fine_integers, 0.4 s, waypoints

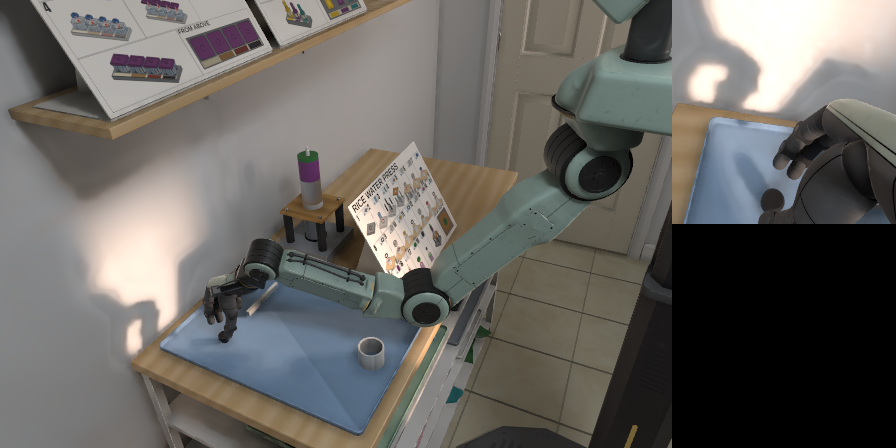R 711 377 58, 7 24 -97, 96 -29 0, 46, tips 19 23 149, 31 89 150, 8 89 150, -13 48 80. Base. Camera -70 902 877, 53 -66 -53, -80 -59 -6
71116,37655,5837,-23900,-17676,-3075,4619,1911,2344,14888,3058,8854,15020,842,8892,15022,-1331,4807,8021,0,0,0

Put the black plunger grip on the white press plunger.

71218,37479,4832,-23849,-17632,-3135,3668,1911,2944,14889,3058,8254,15020,842,8292,15022,-1330,4808,8048,-12,-1,3
